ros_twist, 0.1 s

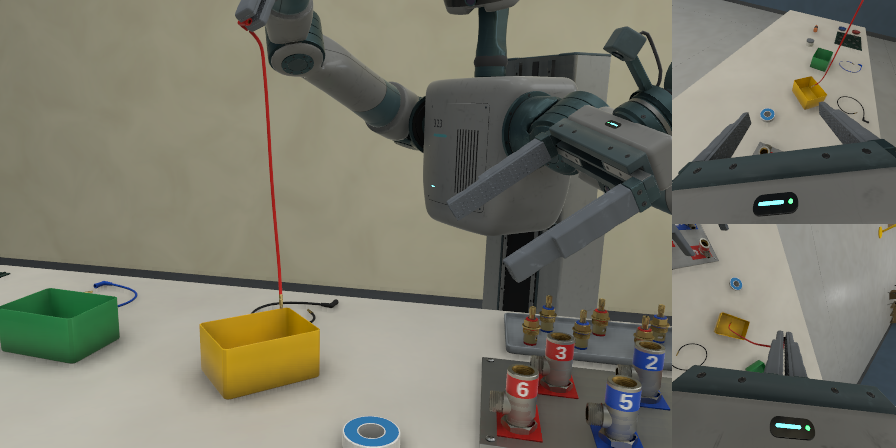R 636 318 414, 45 45 -77, 79 21 58, 4. L 460 508 197, 76 -31 -57, -24 -95 21, 128. Camera 832 948 318, -42 -89 -20, -91 42 1

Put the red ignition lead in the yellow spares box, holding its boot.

right_twist: {linear: {x: -0.034, y: 0.072, z: 0.004}, angular: {x: -0.06, y: -0.12, z: 0.10}}
right_gripper: {position: 0.000}
left_twist: {linear: {x: 0.000, y: 0.000, z: 0.000}, angular: {x: 0.00, y: 0.00, z: 0.00}}
left_gripper: {position: 0.128}
